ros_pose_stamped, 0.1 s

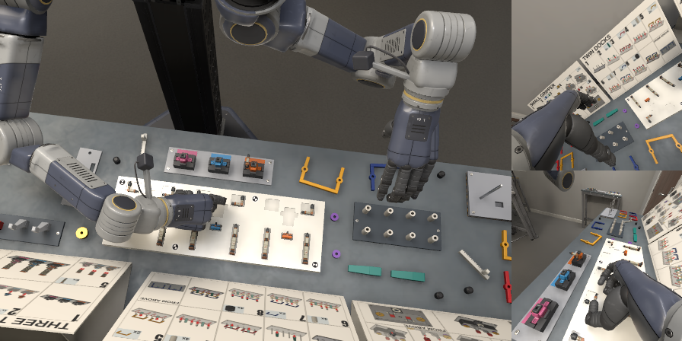R 338 139 49, -49 0 -87, 0 100 0, 19, tips 17 23 106, 17 70 108, 6 44 74, -10 40 66, -21 39 60. L 309 480 280, 0 0 -100, -100 0 0, 96, tips 15 12 123, 21 -106 124, 4 -106 125, -13 -107 122, -28 -104 102. Base. Camera 628 273 1006, -36 -2 -93, -12 99 2
right_pose: {position: {x: 0.3385, y: 0.1388, z: 0.0490}, orientation: {x: -0.001, y: -0.968, z: -0.001, w: 0.252}}
right_gripper: {position: 0.0189}
right_thumb: {thumb_x: 0.0173, thumb_y: 0.0231, thumb_z: 0.1063}
right_index: {index_x: 0.0168, index_y: 0.0704, index_z: 0.1077}
right_middle: {middle_x: 0.0061, middle_y: 0.0436, middle_z: 0.0742}
right_ring: {ring_x: -0.0102, ring_y: 0.0400, ring_z: 0.0659}
right_little: {little_x: -0.0210, little_y: 0.0387, little_z: 0.0595}
left_pose: {position: {x: 0.3090, y: 0.4801, z: 0.2805}, orientation: {x: 0.707, y: -0.707, z: 0.000, w: 0.001}}
left_gripper: {position: 0.0960}
left_thumb: {thumb_x: 0.0150, thumb_y: 0.0120, thumb_z: 0.1231}
left_index: {index_x: 0.0211, index_y: -0.1056, index_z: 0.1242}
left_middle: {middle_x: 0.0040, middle_y: -0.1062, middle_z: 0.1253}
left_ring: {ring_x: -0.0126, ring_y: -0.1069, ring_z: 0.1215}
left_little: {little_x: -0.0281, little_y: -0.1044, little_z: 0.1022}
base: {forward: 0.0000, left: 0.0000, turn_left: 0.000}

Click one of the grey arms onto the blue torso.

right_pose: {position: {x: 0.3389, y: 0.1384, z: 0.0434}, orientation: {x: -0.001, y: -0.968, z: -0.001, w: 0.252}}
right_gripper: {position: 0.0192}
right_thumb: {thumb_x: 0.0172, thumb_y: 0.0232, thumb_z: 0.1062}
right_index: {index_x: 0.0166, index_y: 0.0704, index_z: 0.1076}
right_middle: {middle_x: 0.0061, middle_y: 0.0435, middle_z: 0.0736}
right_ring: {ring_x: -0.0103, ring_y: 0.0401, ring_z: 0.0659}
right_little: {little_x: -0.0206, little_y: 0.0388, little_z: 0.0595}
left_pose: {position: {x: 0.3091, y: 0.4801, z: 0.2805}, orientation: {x: 0.707, y: -0.707, z: 0.000, w: 0.001}}
base: {forward: -0.0002, left: 0.0000, turn_left: 0.000}
